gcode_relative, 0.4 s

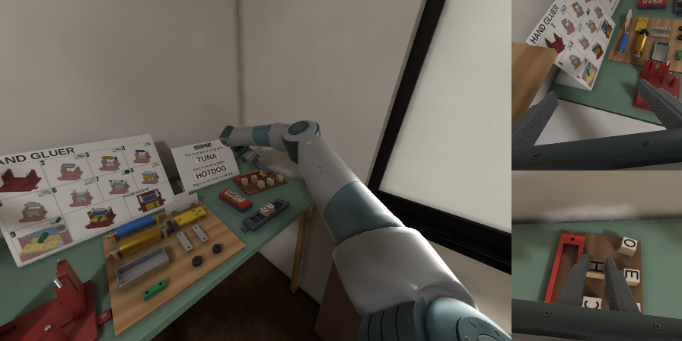R 740 -581 61, -8 -66 -75, -99 12 0, 27. L 611 372 324, 42 -61 -67, -86 -50 -7, 128. Base. Head -38 25. Camera 128 -56 435, 71 -55 -43, -61 -79 0

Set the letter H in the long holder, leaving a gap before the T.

T1 G91 G1 X-46.6 Y22.5 Z18.7 A-0.2 B0.0 C2.8 S0.0
